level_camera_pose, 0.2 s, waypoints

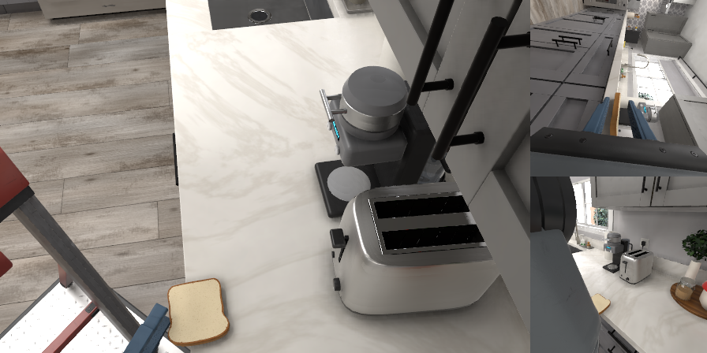R -186 856 306, 42 2 91, 3 -100 1, 42. Camera 862, 0 81 59, 100 0 0
R453714327542502591503400501042

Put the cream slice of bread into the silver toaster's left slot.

R458714329542501591501400501042
